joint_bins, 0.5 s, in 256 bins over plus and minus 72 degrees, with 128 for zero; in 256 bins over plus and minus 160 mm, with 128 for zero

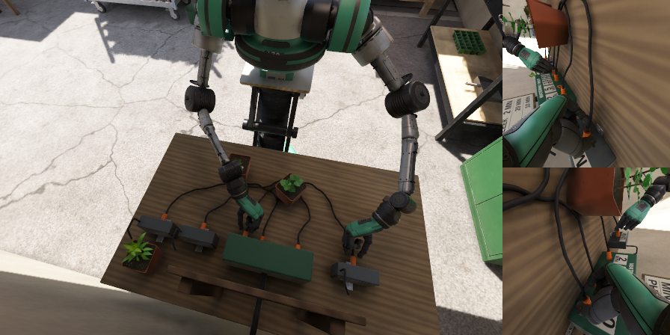R joints 39 11 -47 73 36 -47 -69, 593 14 41, 65 -14 -75, 1 99 -17, 11, tips 16 29 124, 15 66 126, 6 44 70, -10 41 64, -22 40 57. L joints 35 52 -42 65 108 -43 -138, 591 374 41, 75 9 -65, 5 98 20, 11, tips 15 -28 124, 15 -66 126, 6 -43 71, -10 -41 65, -22 -39 58. Torso joints 343. Base. Camera 795 106 837, -48 -15 -86, -24 97 -3

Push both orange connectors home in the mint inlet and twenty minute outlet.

128 127 128 128 127 128 129 2 128 134 128 129 120 128 128 128 131 128 128 130 128 128 129 129 128 128 129 127 128 129 4 128 122 128 129 134 128 128 128 129 128 129 129 128 128 129 128 128 128 128
